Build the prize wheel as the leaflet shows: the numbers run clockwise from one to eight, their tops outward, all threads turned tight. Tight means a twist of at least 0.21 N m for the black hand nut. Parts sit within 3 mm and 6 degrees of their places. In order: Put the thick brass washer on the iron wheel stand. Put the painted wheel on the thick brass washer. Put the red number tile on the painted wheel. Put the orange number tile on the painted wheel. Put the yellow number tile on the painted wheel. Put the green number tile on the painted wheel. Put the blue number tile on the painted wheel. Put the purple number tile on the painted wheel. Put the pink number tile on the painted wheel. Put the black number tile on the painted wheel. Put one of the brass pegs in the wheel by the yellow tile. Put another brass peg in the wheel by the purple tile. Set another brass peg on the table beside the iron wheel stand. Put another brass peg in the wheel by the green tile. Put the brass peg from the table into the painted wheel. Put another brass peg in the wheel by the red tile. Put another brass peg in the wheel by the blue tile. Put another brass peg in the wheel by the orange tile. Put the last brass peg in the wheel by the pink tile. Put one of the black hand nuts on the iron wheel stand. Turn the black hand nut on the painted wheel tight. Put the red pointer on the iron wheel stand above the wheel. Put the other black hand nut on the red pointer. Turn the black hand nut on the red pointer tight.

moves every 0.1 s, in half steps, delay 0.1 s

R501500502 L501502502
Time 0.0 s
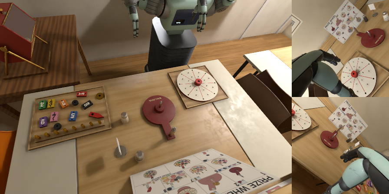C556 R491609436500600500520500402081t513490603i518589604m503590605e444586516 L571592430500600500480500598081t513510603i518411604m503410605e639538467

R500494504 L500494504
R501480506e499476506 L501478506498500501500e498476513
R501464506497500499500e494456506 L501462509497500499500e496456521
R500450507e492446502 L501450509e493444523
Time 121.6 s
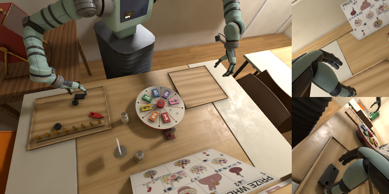C556 R415663361500600500599500510065t513501605i518578606m503578605e365604421 L609626384474596487459501591059t513496605i518425605m504425605e605560479

R500526500
R499516503
hold
hold
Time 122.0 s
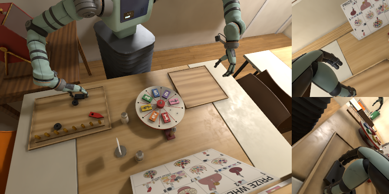C556 R415669361500600500600500510065t513501605i518578606m503578605e366608421 L609626384474596487459501591059t513496605i518425605m504425605e605560479

hold
Rt500504500i500496500m500495500
hold
Rt500504500m500495500
Rt499504500i500496500m500495500
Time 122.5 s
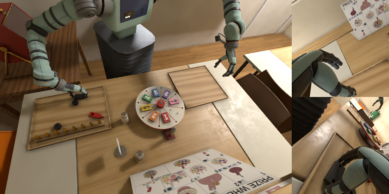C556 R415669361500600500599500510060t513503605i518575606m504575605e366608421 L609626384474596487459501591059t513496605i518425605m504425605e605560479

Rt499504500m500495500
Rt500504500i500496500m500495500
Rt500499500i500496500m500499500
Ri500496500
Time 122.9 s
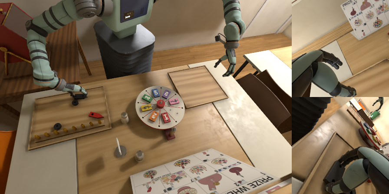C556 R415669361500600500599500510052t513506605i518572606m504570605e366608421 L609626384474596487459501591059t513496605i518425605m504425605e605560479

Ri500500499m500501500
Rt501513499i500495499m500496499
Rt501525497i500488499m500492498
Rt502532494i499482498m500489498
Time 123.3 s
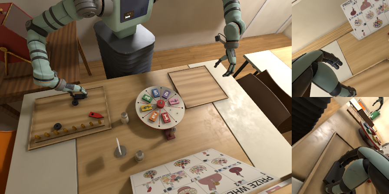C556 R415669361500600500599500510052t513506605i518570605m504570605e366608421 L609626384474596487459501591059t513496605i518425605m504425605e605560479

Ri499481497m500489498
Rt502531493i499479496m500487497
hold
hold
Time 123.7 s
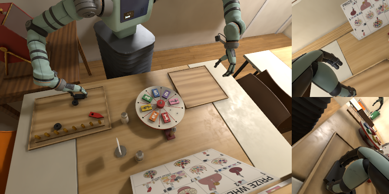C556 R415669361500600500599500510048t513508605i517569605m503569605e366608421 L609626384474596487459501591059t513496605i518425605m504425605e605560479

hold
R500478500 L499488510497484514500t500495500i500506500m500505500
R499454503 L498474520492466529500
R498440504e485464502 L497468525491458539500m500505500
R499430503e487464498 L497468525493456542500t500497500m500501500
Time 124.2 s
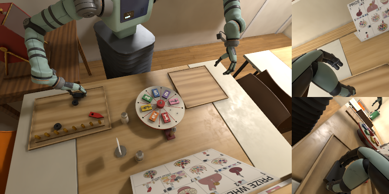C556 R415664361500600500600500510048t513508605i517569605m503569605e365604421 L609624385466592481448499585052t513493605i518430605m504429605e605559483

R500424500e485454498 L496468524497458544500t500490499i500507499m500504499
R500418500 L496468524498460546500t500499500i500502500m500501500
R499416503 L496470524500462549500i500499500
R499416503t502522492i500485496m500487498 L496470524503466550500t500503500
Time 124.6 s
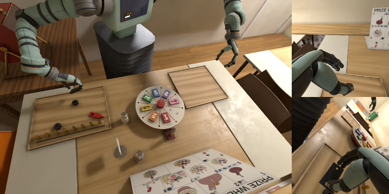C556 R415646361500600499600500510023t513524603i517557604m503562603e362594421 L607615390447576463426480565041t513487604i518435605m504432605e605556491

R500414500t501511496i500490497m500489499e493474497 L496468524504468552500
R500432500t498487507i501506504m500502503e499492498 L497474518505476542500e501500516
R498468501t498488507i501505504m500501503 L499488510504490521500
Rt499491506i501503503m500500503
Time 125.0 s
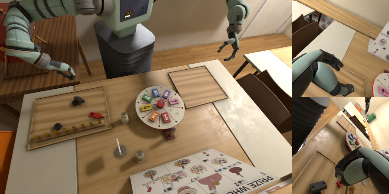C556 R416629361500600499600500510000t514539599i517548602m503550603e360587420 L606608394433555450426451546046t513490604i518432605m504432605e605555497

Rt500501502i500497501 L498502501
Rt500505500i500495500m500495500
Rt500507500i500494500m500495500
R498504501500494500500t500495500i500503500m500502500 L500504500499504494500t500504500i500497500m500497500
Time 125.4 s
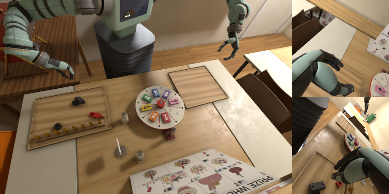C556 R415628361500600500600500510006t513532605i518549606m503550605e360587420 L606608394432554450427449545046t513490604i518432605m504432605e605556498

R501514497502474499500t500487500i500510500m500509500 L500516493497512476500t500506500i500494500m500494500
R501522494503456498500t500481500i500515500m500514500 L502526485496522460500t500506500
R500526493502446496500t500480500i500518500m500518500 L501532478497530453500
R500528493501442497500t500481499i500519499m500515500 L502534477497536450500
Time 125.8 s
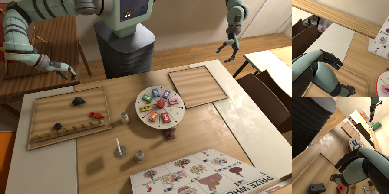C556 R416630360501600501596499528021t513523605i518556606m503556605e361587415 L607611393437564455424462553055t513494604i518427605m504427605e606556495

R500528493501442497500t500483500i500517500m500516500 L504534479498538452500
R501526494501444497500m500511500 L502534480499540453500
R501526494501444497500t500494500i500505500 L501534478503542456500
R500528493500444496500 L502534480505542459500
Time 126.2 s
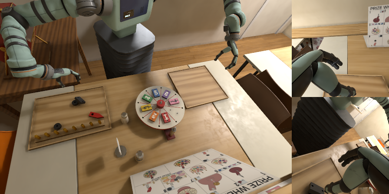C556 R416636359503600503575496566061t513502605i518577606m503575606e364586402 L608619388454584471434490574058t513496604i518426605m504426605e605558488

R500528493501444494500 L503532482506540464500
R501526494501444494500 L502524487507532472500
R500526493500442496500 L501514494505516485500
R500526493499442494500 L500504500
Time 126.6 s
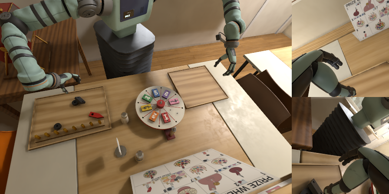C556 R416642357505600506540492591065t513501605i518578605m503578606e369585390 L609626384472595486457500590058t513496604i518426605m504426605e605561481

R501526494499444494500e523520469
R501528494497444495500e521514473
R503528493497444495500e522502470
R503526493499444494500e522496470
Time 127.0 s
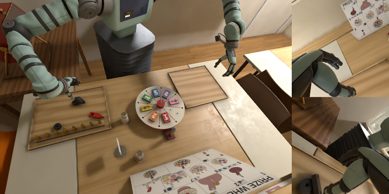C556 R417648355507599508497492600065t513501605i518578605m503578606e375588383 L609626384474596487459501591058t513496604i518426605m504426605e605561480

R500526493498444492500e519492474
R500526493498444492500e516502481
R501526494498444492500e512510488
R501526494496446490500e509510492
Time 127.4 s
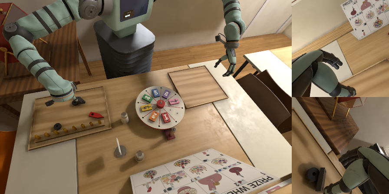C556 R417654353508599510455494589065t513501605i518578605m503578606e379588377 L609626384473596487458501591058t513496604i518426605m504426605e605561480

R501524494498450492500e507506493 L498500501
R500520496499458494500e505510497
R501512497498478497500
hold
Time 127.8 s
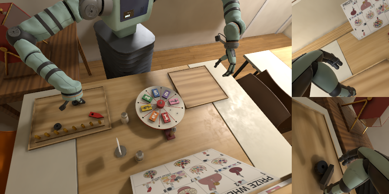C556 R417659352510599513425499566065t513501605i518578605m503578606e381590375 L609626384473596487458501591058t513496604i518426605m504426605e605561480

hold
R500518504500500500500
R502534508
R502538508
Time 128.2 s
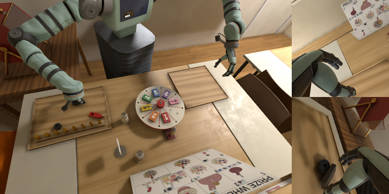C556 R418661352510599513423499564065t513501605i518578605m503578606e381592376 L609626384473596487458501591058t513496604i518426605m504426605e605561480

R501532506
R500518504
hold
hold
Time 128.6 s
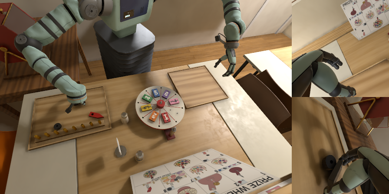C556 R418667353510599513423499564065t513501605i518578605m503578606e382598377 L609626384473596487458501591058t513496604i518426605m504426605e605561480

Rt500501500i500498500m500498500
Rt500503500i500496500m500495500
Ri500496500
Rt500503500i500496500m500495500
Rt500503500i500496500m500495500
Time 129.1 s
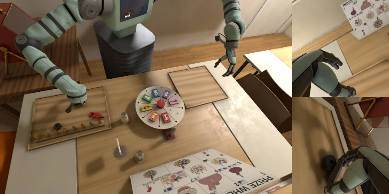C556 R418667353510599513423499564059t513503605i518574605m503574606e382598377 L609626384473596487458501591058t513496604i518426605m504426605e605561480

Rt500503500i500496500m500495500
Rt500503500i500495500m500495500
Rt500503500i500495500m500499500
Rt500498500i500495500
Rt500503500i500499500m500498499
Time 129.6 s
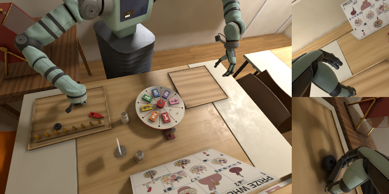C556 R418667353510599513423499564052t513505605i518569605m503569606e382598377 L609626384473596487458501591058t513496604i518426605m504426605e605561480

Rt500510500i500495500m500496499
Rt501518499i500492499m500494499
Ri500491499
Rt501517499i499490499m500493499
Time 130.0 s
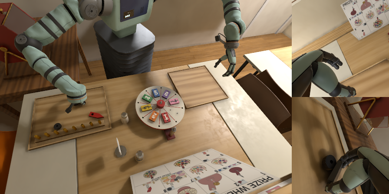C556 R418667353510599513423499564050t513506605i518568606m503568605e382598377 L609626384473596487458501591058t513496604i518426605m504426605e605561480

Ri499489499
Rt501517498
hold
hold
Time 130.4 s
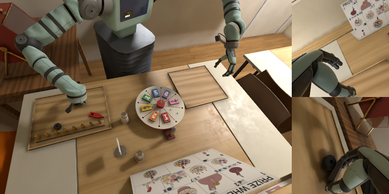C556 R418667353510599513423499564049t513506605i517568606m503568605e382598377 L609626384473596487458501591058t513496604i518426605m504426605e605561480

R501500502497500502500
R503496505493502507500
R504494507487506513500
R507494507482508516500
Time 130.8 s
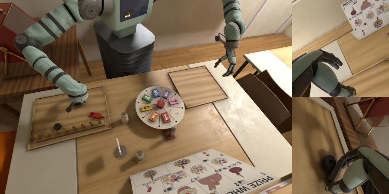C556 R418666353507599510423499564049t513507605i517568606m503568605e382597376 L609626384473596487458501591058t513496604i518426605m504426605e605561480

R510496508476508522500
R513498510472510527500
R515500509471512529500
R515500509469512531500
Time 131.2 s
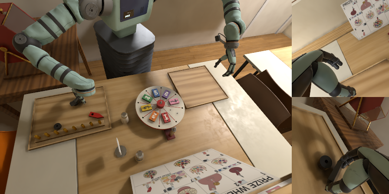C556 R420665354491599492428499569049t513507605i517568606m503568605e385595373 L609626384473596487458501591058t513496604i518426605m504426605e605561480

R516502511469512533500
R516506511468514536500
R515506509470514535500t499517499m501493499
R515506509473512536500e567500456
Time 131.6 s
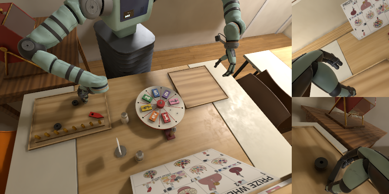C556 R423665356465589471435499576049t513507605i517568606m503568605e394596366 L609626384473596487458501591058t513496604i518426605m504426605e605561480

R515506509473512536500e578494452
R514506508474512535500e583494456
R512506509477512535500e585496462
R511506507478510532500e585500471
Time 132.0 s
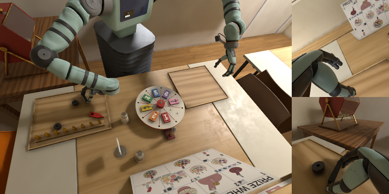C556 R425666357440569459443499582049t512506605i517568606m503568605e410596356 L609627384473596487458501591058t513496604i518426605m504426605e605561480

R509508506482510528500t502517499i500490499e576500479
R508508505487508525500e566502485
R508508505488506519500e554506493
R505506504491504515500e542506495
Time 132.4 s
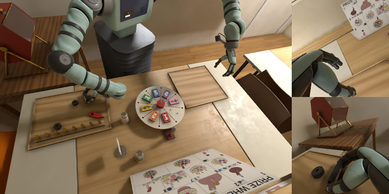C556 R427666357424547455449498586049t512506605i518567606m503568605e426596351 L609626384473596487458501591058t513496604i518426605m504426605e605561480

R502504503495504508500
hold
R498502501500500500500
hold
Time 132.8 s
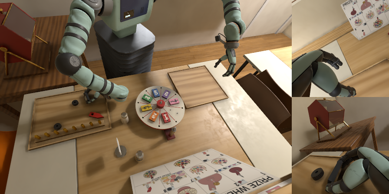C556 R428667358420540456451499587049t512506605i518567606m503568605e432597351 L609626384473596487458501591058t513496604i518426605m504426605e605561480

Rt501513499i500493499m500495499
Rt500504500i500498500m500498500
R498504501t500499500i500501500m500501500
Rt500499500i500501500
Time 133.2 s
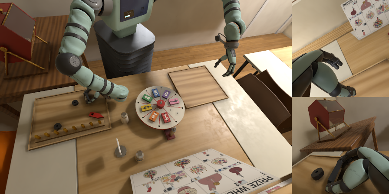C556 R428667358420539455451499587050t512506605i518568606m503568605e432597351 L609626384473596487458501591058t513496604i518426605m504426605e605561480

R501500502t500499500i500502500m500502500
R501484502t500498500i500502500m500503500e506480494
R498468501498502497500t500494500i500507500m500507500e504460488
R498458501489508486500t500494500i500509500m500509500
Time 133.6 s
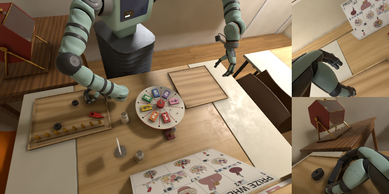C556 R428666358420539455451498587054t512504605i518570606m503570606e432595350 L609626384473596487458501591058t513496604i518426605m504426605e605561480

R499456503479516473500t500497500
R498466501465528458500t500501500
R500480500458538446500
R500492500455544443500e392452534
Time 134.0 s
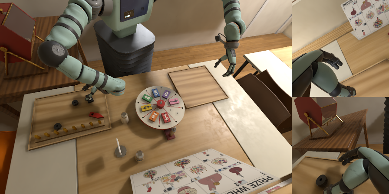C556 R428657358423548458464522591067t512499605i518579606m503579606e421583349 L609626384473596487458501591058t513496604i518426605m504426605e605561480

R498498501455548443500
R497500499458552444500
R499502498463554443500
R500502500465558444500
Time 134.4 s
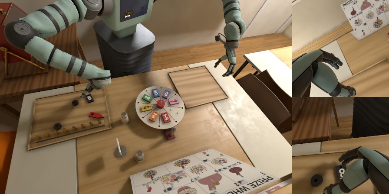C556 R429656358434566464513557581066t512500605i518579606m503579606e400571358 L609626384473596487458501591058t513496604i518426605m504426605e605561480

R498502501467562447500
R497504499471564450500
R497504499474566450500
R497504499477570451500
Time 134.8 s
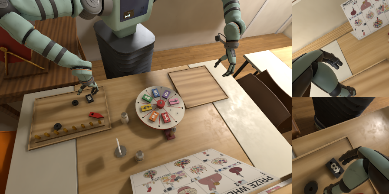C556 R429657358449581473567558547066t512500605i518579606m503579606e387557370 L609626384473596487458501591058t513496604i518426605m504426605e605561480

R497504499479572454500
R497504502485566460500
R498506504491558466500
R497506502494558468500
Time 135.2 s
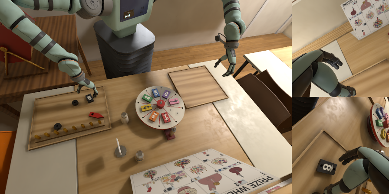C556 R430657358466592481594534496066t512500605i518579606m503579606e384549378 L609626384473596487458501591058t513496604i518426605m504426605e605561480

R497506502496564467500
R499506503498570466500
R501508502501576467500
R500510500503578470500
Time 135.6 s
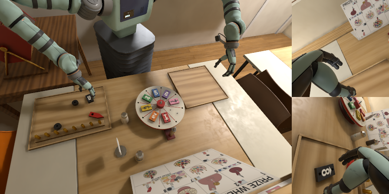C556 R430658358482598491586511451066t512500605i518579606m503579606e381550381 L609626384473596487458501591058t513496604i518426605m504426605e605561480

R500516500506566475500
R500520500505550481500
R498514501504526491500
R499504503501508497500
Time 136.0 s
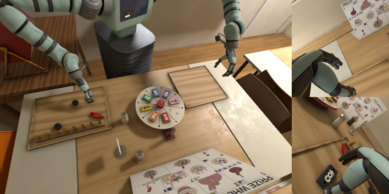C556 R430661358499600500553500416066t512500605i518579606m503579606e382554377 L609626384473596487458501591058t513496604i518426605m504426605e605561480

hold
R498502501
hold
R498506501
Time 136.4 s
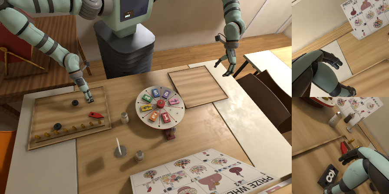C556 R430662358500600500550500414066t512500605i518579606m503579606e383554376 L609626384473596487458501591058t513496604i518426605m504426605e605561480

R499518503
R498530501500498500500
R498532501
R498528501
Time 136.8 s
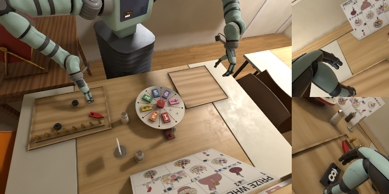C556 R430665358500600500551500414066t512500605i518579606m503579606e384557373 L609626384473596487458501591058t513496604i518426605m504426605e605561480

R499516503
hold
hold
hold
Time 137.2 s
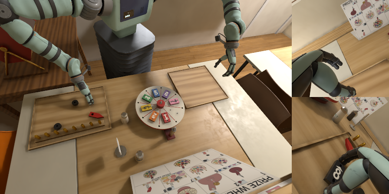C556 R430669358500600500551500414066t512500605i518579606m503579606e386560370 L609626384473596487458501591058t513496604i518426605m504426605e605561480

R500502500t500502500i500498500m500497500
Rt500504500i500496500m500495500
hold
Rt500504500i500496500m500495500
Rt500504500i500496500m500495500
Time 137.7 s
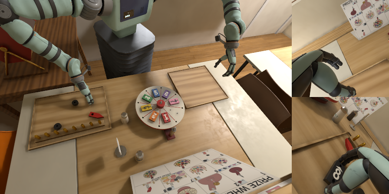C556 R430669358500600500551500414060t513503605i518576606m503575606e386560370 L609626384473596487458501591058t513496604i518426605m504426605e605561480

Rm500495500
Rt500504500i500496500m500495500
Rt500499500i500496500m500499500
Ri500496500
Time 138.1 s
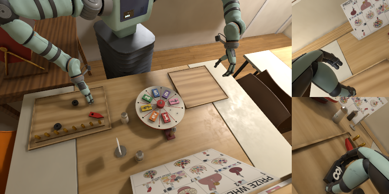C556 R430669358500600500551500414053t513506605i518572606m503570606e386560370 L609626384473596487458501591058t513496604i518426605m504426605e605561480

Rt500500499i500501500m500499500
Rt500509500i500497500m500496499
Rt501517499i499493499m500494499
Rt501521498i499488498m500493498
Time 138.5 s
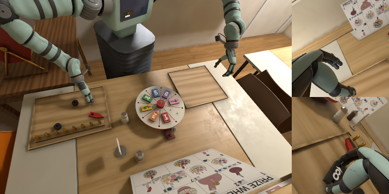C556 R430669358500600500551500414052t513506604i518570606m503570606e386560370 L609626384473596487458501591058t513496604i518426605m504426605e605561480

Rt501519498
Rt501520497i500487498m500491498
hold
hold
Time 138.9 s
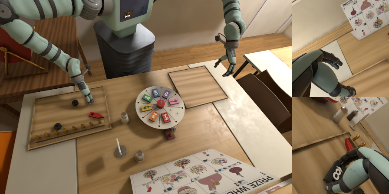C556 R430669358500600500551500414049t513508604i518569605m503569605e386560370 L609626384473596487458501591058t513496604i518426605m504426605e605561480

R499492503
R503482501
R520474497500498500500
R539468495500494500500
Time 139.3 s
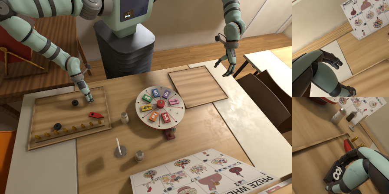C556 R431666358500600500551500414049t513507604i518569605m503569605e385558372 L609626384473596487458501591058t513496604i518426605m504426605e605561480

R564468489500490500500
R582472485500488500500
R597476482500486500500
R606478482500486500500
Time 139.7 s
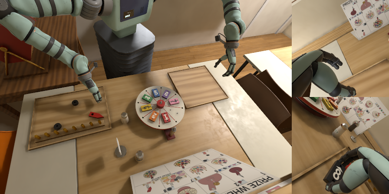C556 R446659355500600500558501418049t513507604i518569605m503569605e387557371 L609626384473596487458501591058t513496604i518426605m504426605e605561480

R611478481499486498500
R611478481499484498500
R609478482500484500500
R609478482500484500500
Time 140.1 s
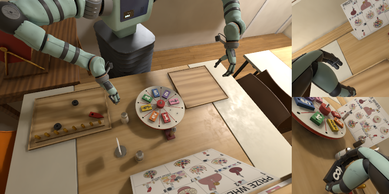C556 R471654351500600500567501426049t513507604i518569605m503569605e398561360 L609626384473596487458501591058t513496604i518426605m504426605e605561480

R610478480499484498500t500520498i500488499
R610478480499486498500
R609476482500486500500
R609476482500484500500
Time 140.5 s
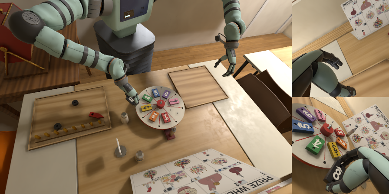C556 R495650346499600501575501434049t513507604i518568605m503569605e416562351 L609626384473596487458501591058t513496604i518426605m504426605e605561480

R608478481499484498500
R608478481499486498500
R608476481499486498500
R608478481499484498500e596484504
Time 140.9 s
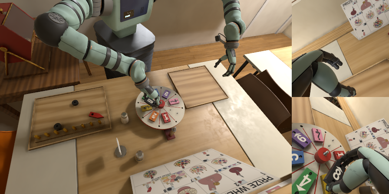C556 R519644342499600501582501443049t512507604i518568605m503569605e436561347 L609626384473596487458501591058t513496604i518426605m504426605e605561480

R606486482501484497500
R599496481499486498500
R581520483499490498500
R561544488499492498500
